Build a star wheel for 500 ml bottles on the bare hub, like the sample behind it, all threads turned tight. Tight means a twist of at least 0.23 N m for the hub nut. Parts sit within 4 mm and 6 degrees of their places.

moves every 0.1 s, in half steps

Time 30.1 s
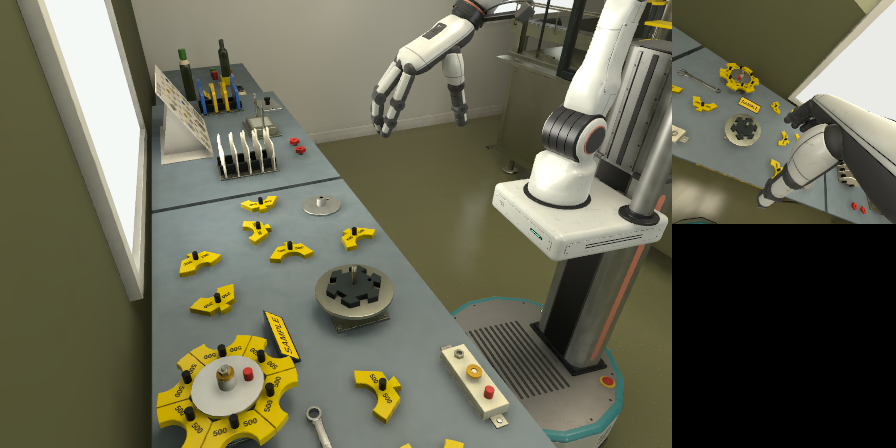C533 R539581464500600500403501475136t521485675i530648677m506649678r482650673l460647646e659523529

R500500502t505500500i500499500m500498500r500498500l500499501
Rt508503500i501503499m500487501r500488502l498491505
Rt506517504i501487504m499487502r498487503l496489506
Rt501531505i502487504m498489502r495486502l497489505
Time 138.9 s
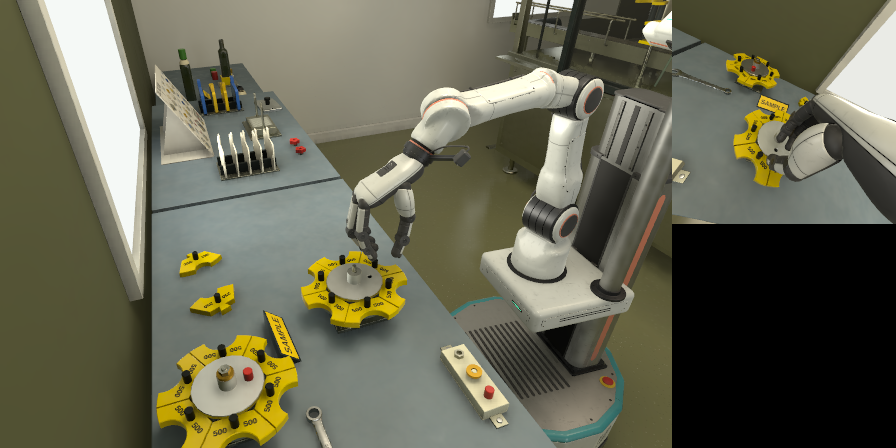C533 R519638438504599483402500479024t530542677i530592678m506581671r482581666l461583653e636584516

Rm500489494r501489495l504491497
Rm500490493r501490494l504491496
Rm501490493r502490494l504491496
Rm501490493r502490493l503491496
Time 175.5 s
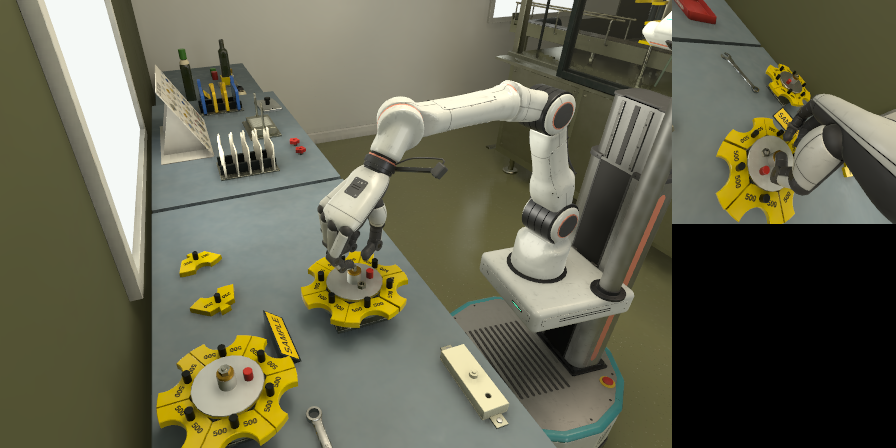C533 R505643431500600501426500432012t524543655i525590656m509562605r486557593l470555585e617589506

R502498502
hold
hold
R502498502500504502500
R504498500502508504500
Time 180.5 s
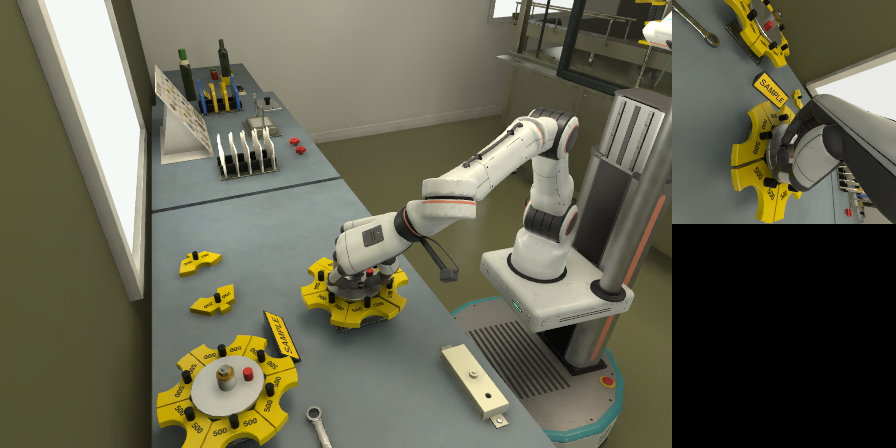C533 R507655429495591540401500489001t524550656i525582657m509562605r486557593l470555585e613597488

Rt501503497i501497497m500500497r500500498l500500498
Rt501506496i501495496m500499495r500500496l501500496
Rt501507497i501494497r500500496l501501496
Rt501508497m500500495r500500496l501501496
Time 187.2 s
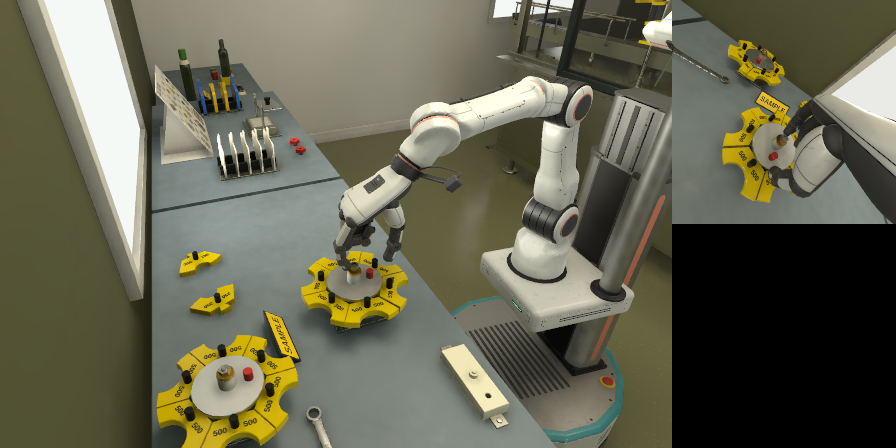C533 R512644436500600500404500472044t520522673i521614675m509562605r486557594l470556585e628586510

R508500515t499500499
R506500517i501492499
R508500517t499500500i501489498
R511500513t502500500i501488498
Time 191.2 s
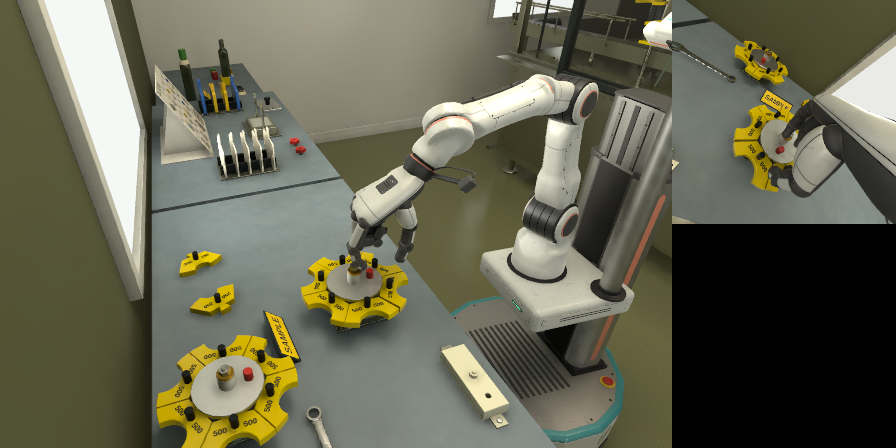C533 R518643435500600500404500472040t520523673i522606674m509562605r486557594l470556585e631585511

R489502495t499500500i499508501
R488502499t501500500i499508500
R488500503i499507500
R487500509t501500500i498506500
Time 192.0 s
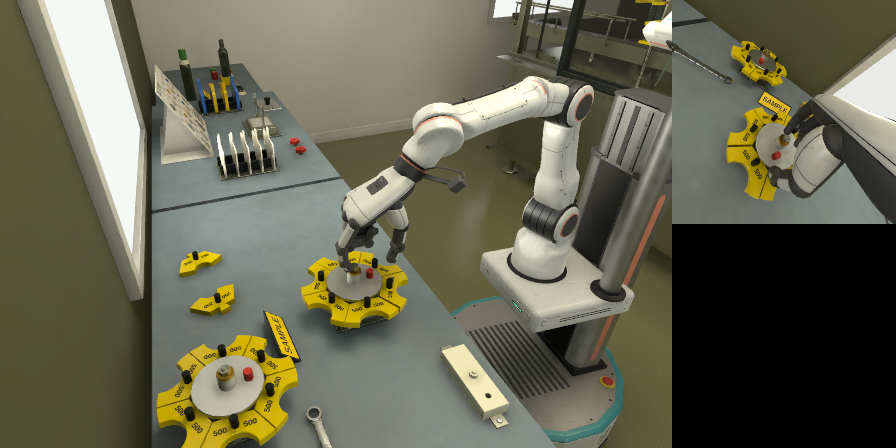C533 R513644435500600500404500471045t520523673i521617675m509562605r486557594l470556585e628586510

R500500520t498500500i499495500
R504500520t501500500i500493500
R508500517i500492499
R511500513i501490499
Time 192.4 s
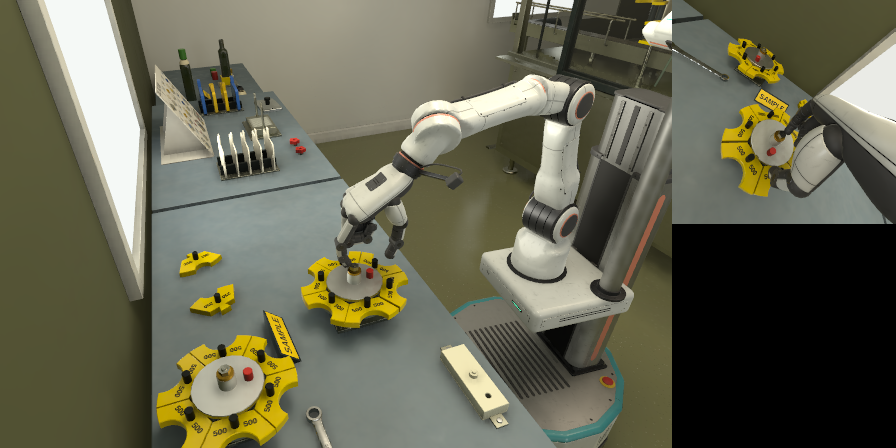C533 R513644439500600500404500471046t521523673i520618675m509562605r486557594l470556585e630586511

R513502511i501490499
R515502507i502490500
R516502502i503490500
R516502496
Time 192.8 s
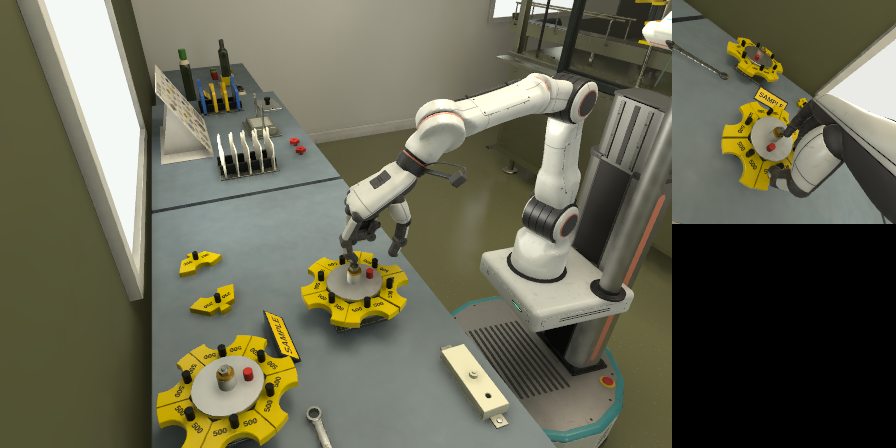C533 R515643440499600500404499472041t521523673i520609674m509562605r486557594l470556585e632585513

R515504492
R513504487i502499500
R510502485t498500500i502502501
R507502487t499500500i501504501
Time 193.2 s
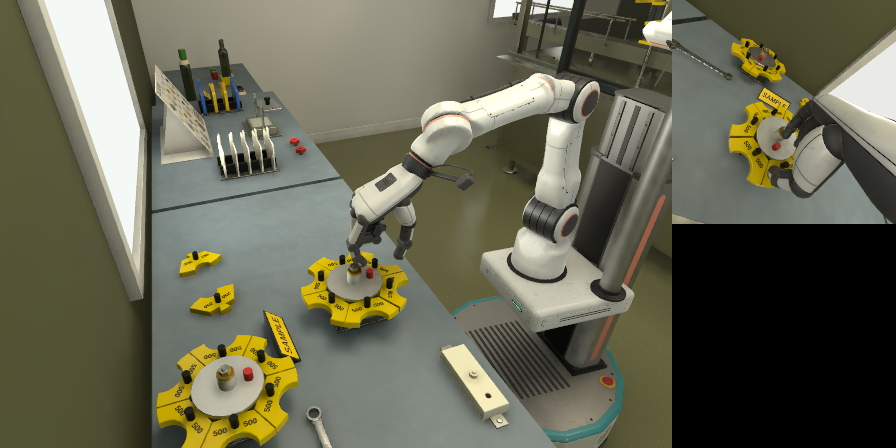C533 R518644438500600500404500472039t521523673i523604674m509562605r486557594l470556585e632585512

R503500488i500506501
R499500488t499500500i499506501
R497500488i499507500
R493500493i499508500
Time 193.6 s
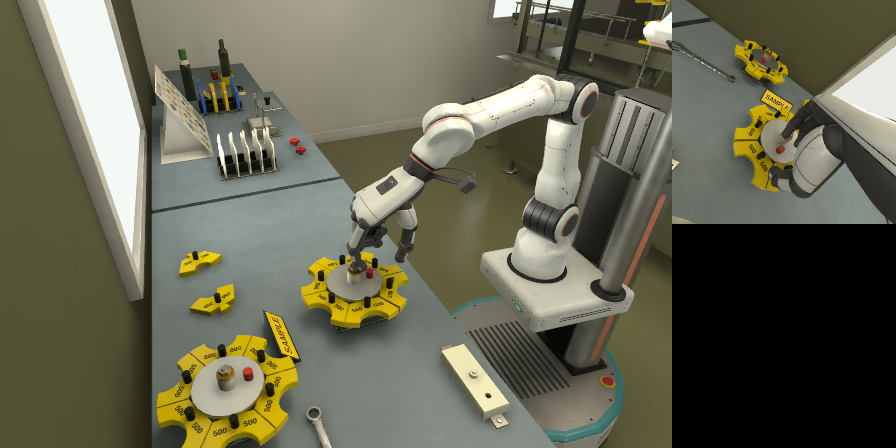C533 R518644435500600500404500472040t519523673i522606674m509562605r486557594l470556585e631585511

R489500495
R488500499i499508501
R488500505i499506501
R487500509i498506501
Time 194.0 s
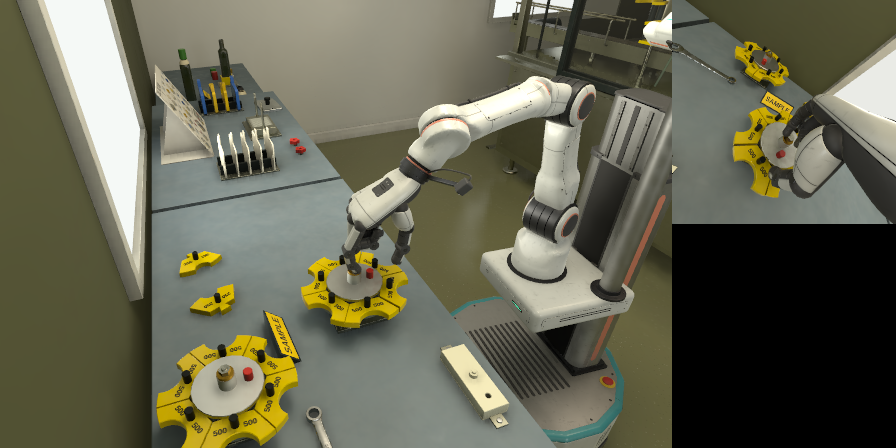C533 R516644433500600500404500471043t519522673i522612674m509562605r486557594l470556585e629586510

R487500513
R492500515
R494500519i498500500
R496500521i498497499
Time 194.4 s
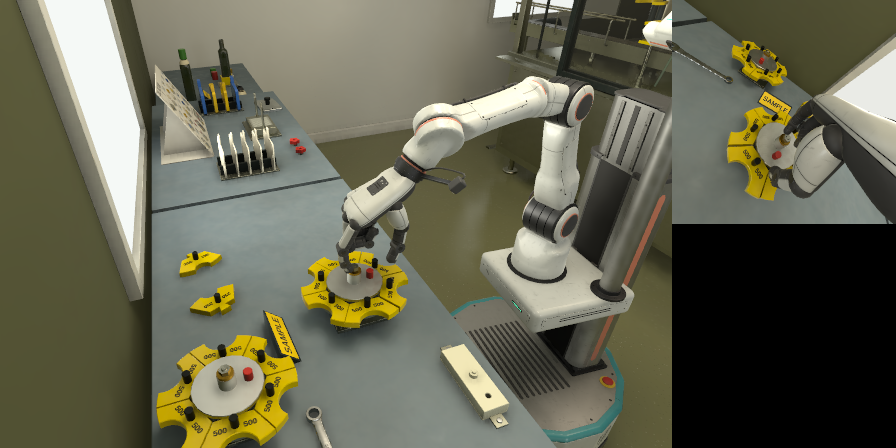C533 R514644435500600500404500471046t519523673i521618675m509562605r486557594l470556585e628586510

R498500520t502500500i499494499
R501500514i500492499
Ri501492500
Ri501491500
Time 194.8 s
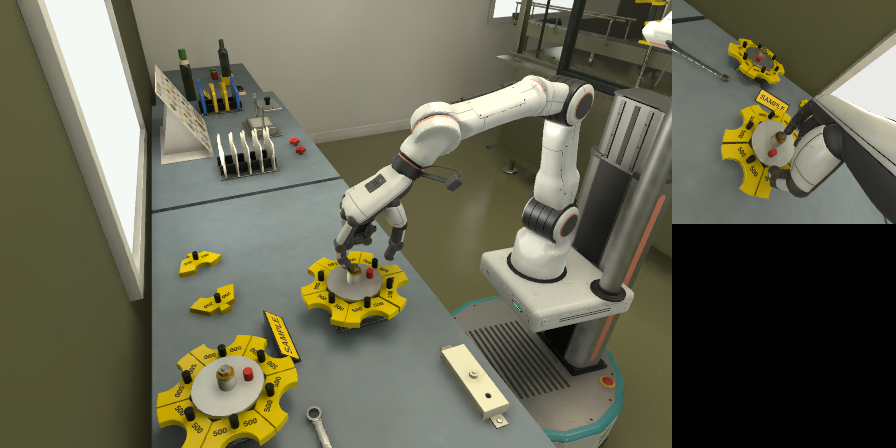C533 R512644438500600500404500471045t521523673i520617674m509562605r486557594l470556585e629586510

Rt500499500i501490500
Ri501489499
Ri502489499
Ri502488499
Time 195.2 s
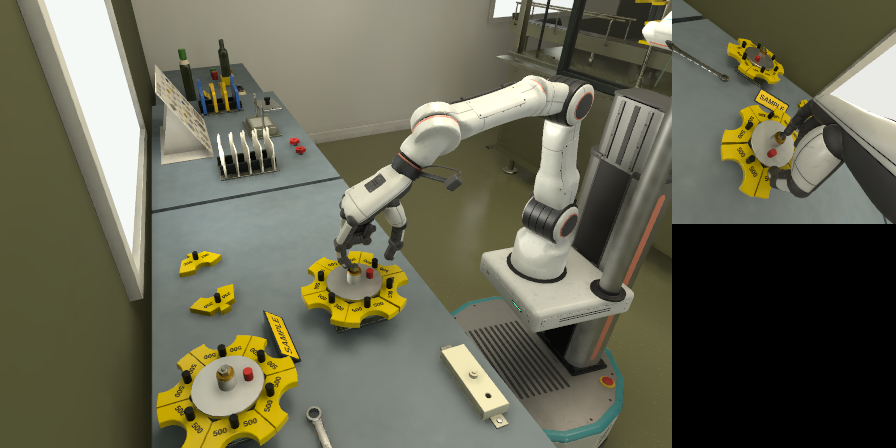C533 R512644438500600500404500472045t521522673i520615674m509562605r486557594l470556585e629586510

Ri502488499
Ri502487499
R509500507i503487499
R511502511t498502500i502486499
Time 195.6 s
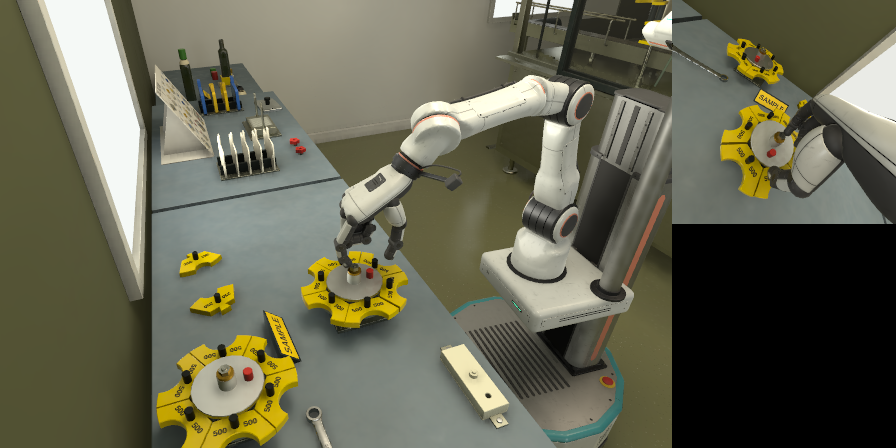C533 R512644438499600500404499472044t521522673i521612674m509562605r486557594l470556585e629586511

R513504513i502488499
R515508510t499502500
R517508506i502490499
R518506500
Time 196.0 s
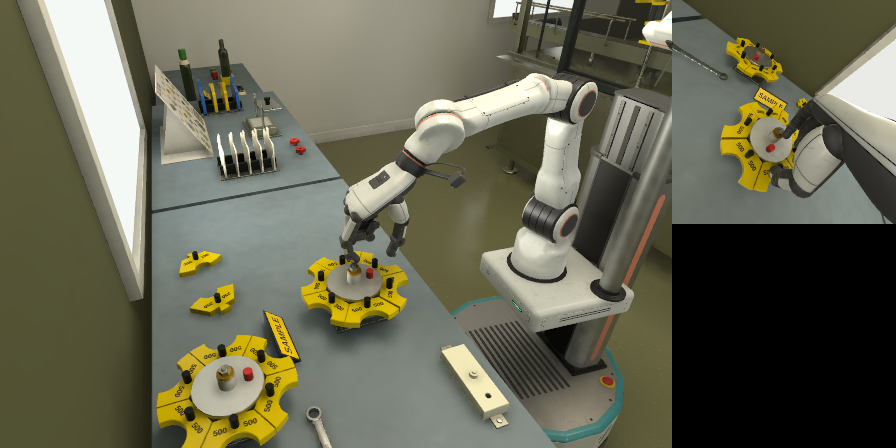C533 R515644440499600499404499472037t519524673i522603673m509562605r486557594l470556585e632585512

R516504496t501500500i502499501
R513500493t500501500i501503501
R511500489i500505501
R509498489i499508501
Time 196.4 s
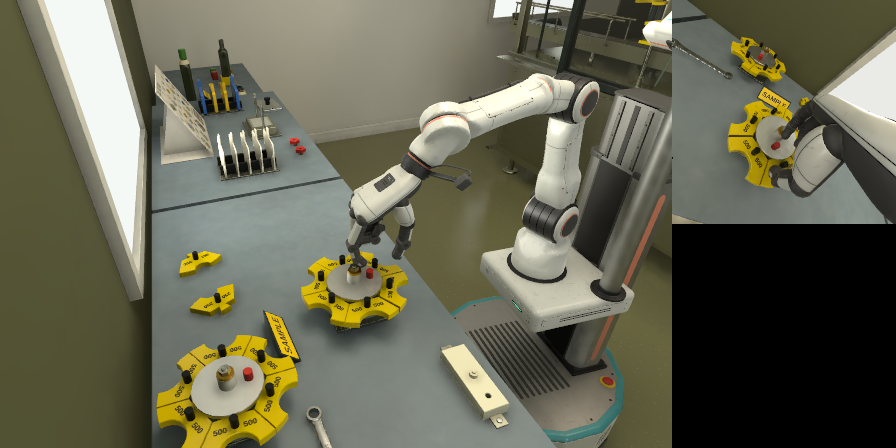C533 R517644438500600500404500472037t520524673i523603674m509562605r486557594l470556585e632585512

R507498489i498508501
R503498490t499500500i498508501
R499500488i499508500
R495500488i499509500
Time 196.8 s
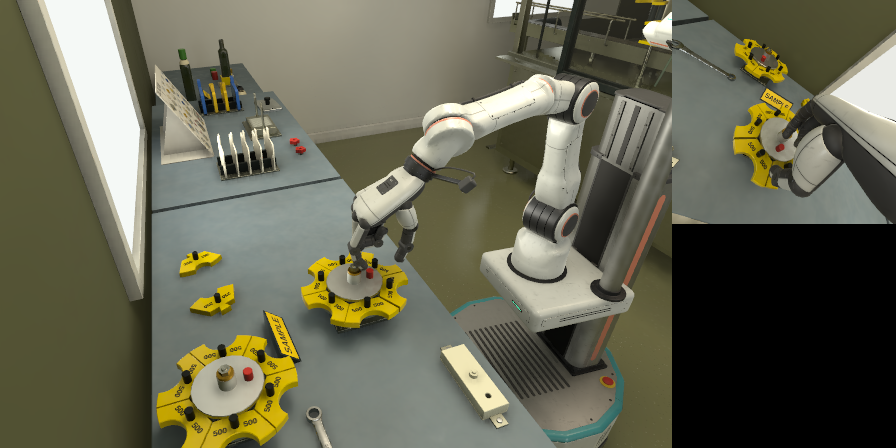C533 R518644436500600500404500472038t519525673i521606674m509562605r486557594l470556585e632585512

R491500491i499510500
R489502495i499510501
R486502499t501500500i500510501
R484502504i499509501
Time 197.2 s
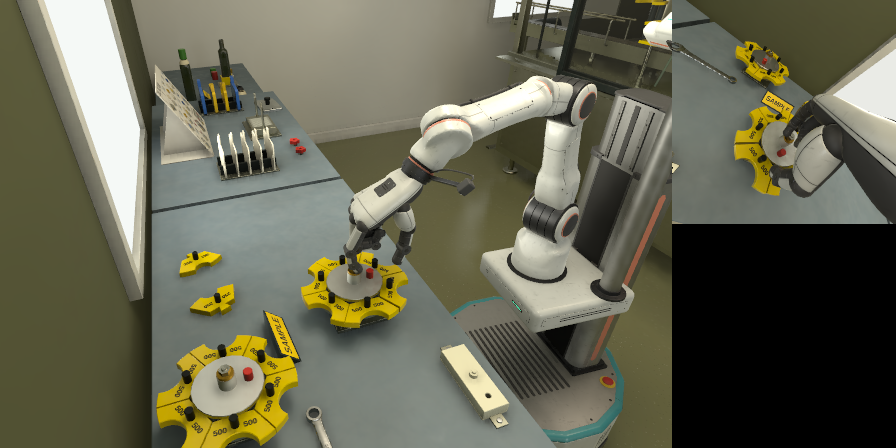C533 R516644433500600500404500471041t519524673i522612674m509562605r486557594l470556585e630586510

R487500509t501500500i499506500
R489500513t501500500
R490500515i499500500
R492500517i499497500
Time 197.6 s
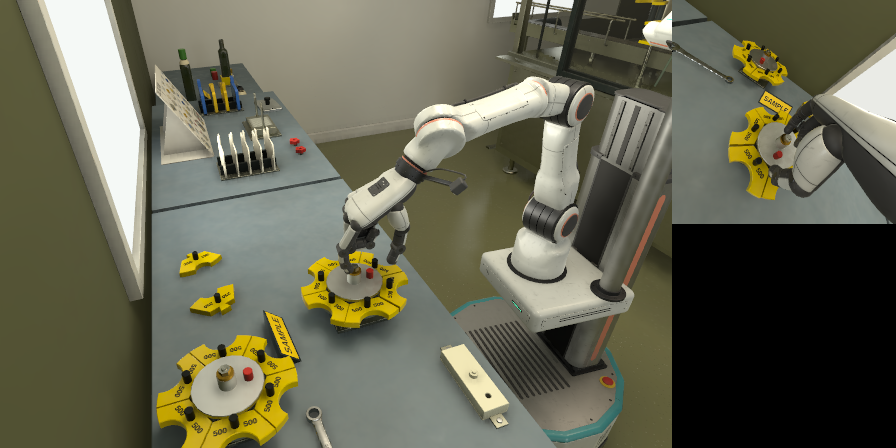C533 R514644435500600500404500471044t520525673i521619675m509562605r486557594l470556585e628586510

Ri499495500
Rt499500500i500493500
Ri500492500
Rt499499500i501491499
Ri501490499
R503500508i501489499
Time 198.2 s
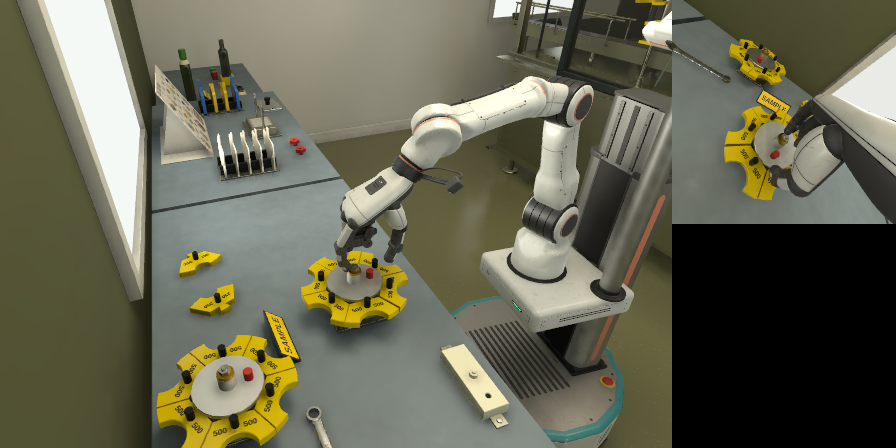C533 R513644436500600500404500471044t519524673i521617674m509562605r486557594l470556585e628586510

R503498514i501488499
R506498515i501487499
R508500515i501487499
R510506515i501489500
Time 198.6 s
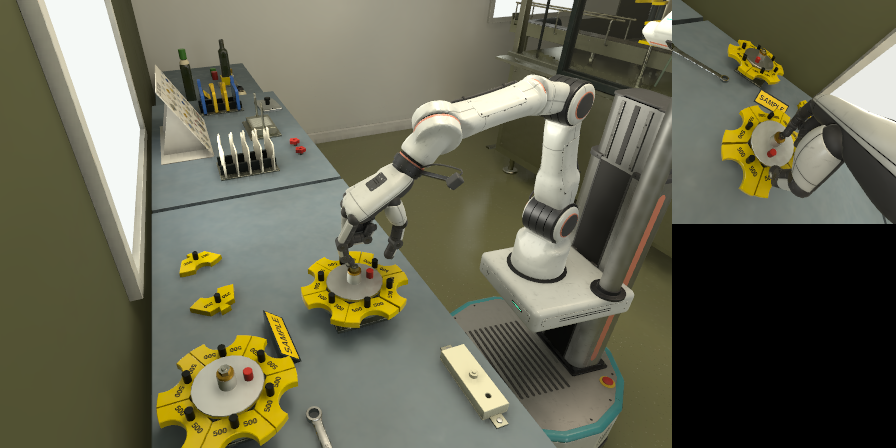C533 R513643438499600499404499471041t519524673i521611674m509562605r486557594l470556585e630586511

R509508513
R513508511
R515508507i501491499
R516508502i502492499
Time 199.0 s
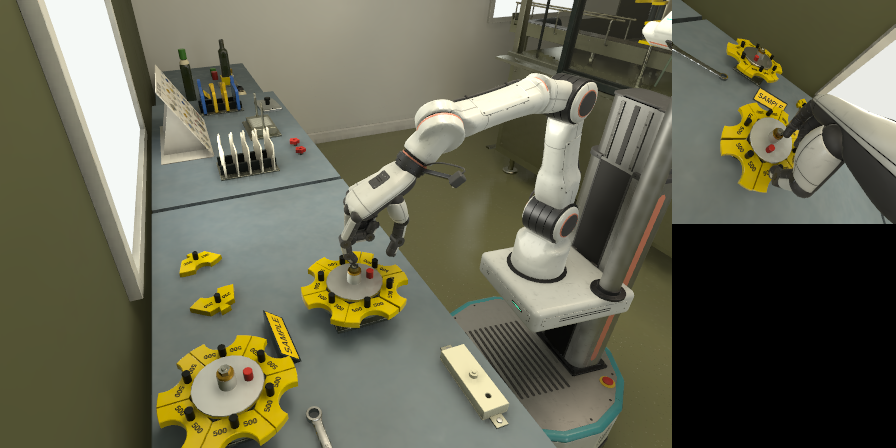C533 R514643440499600499404499472040t519524673i520609674m509562605r486557594l470556585e632585512

R516506496t501500500
R514502495i501500500
R511500491i501502501
R509500491i501504501
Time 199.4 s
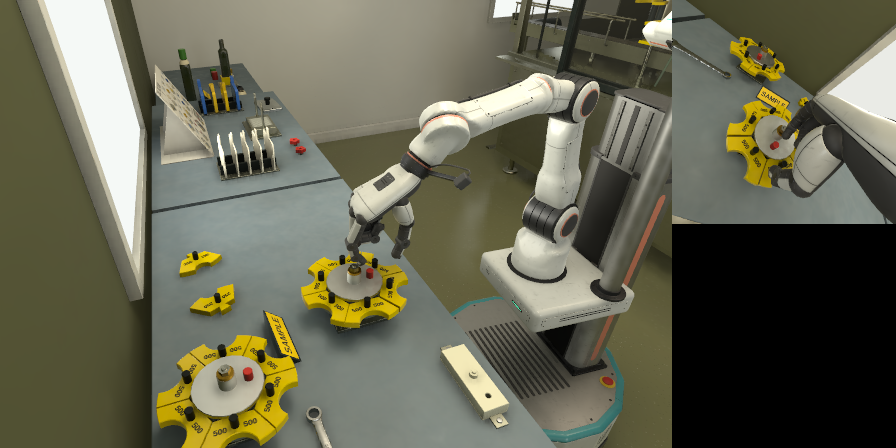C533 R517644439500600500404500472037t520524673i522603673m509562605r486557594l470556585e633585513

R507500491i500505501
R505500491i500506501
R501498490i500506500
R499500490i500507500
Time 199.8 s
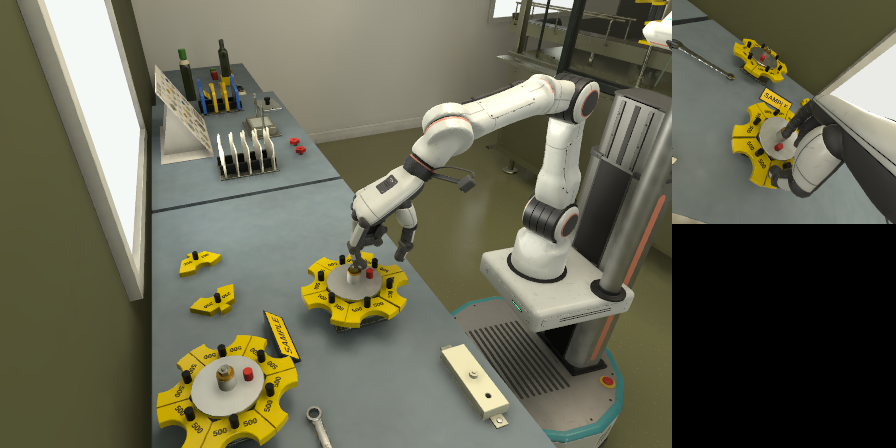C533 R518644437500600500404500472039t520524673i522607674m509562605r486557594l470556585e632585512

R497500490
R495500492i499507501
R493502493i499508501
R491502495i499509501
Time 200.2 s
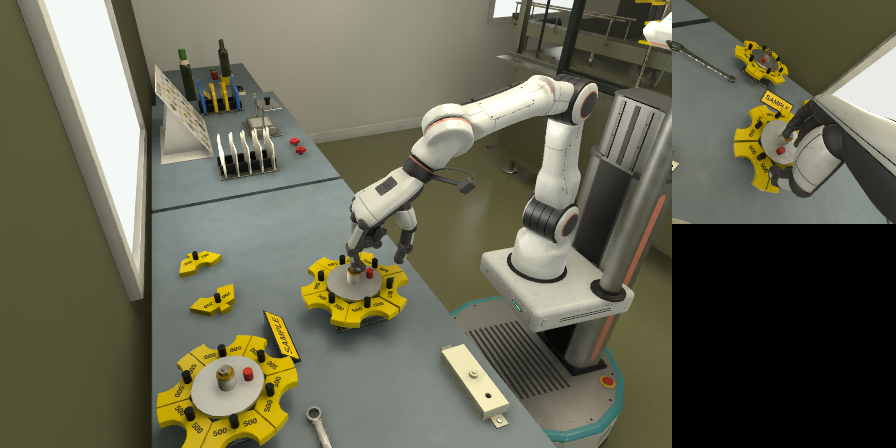C533 R517644434500600500404500472040t520523673i522608674m509562605r486557594l470556585e631585511

R488502499i499509501
R486502503
R487500507
R489500511
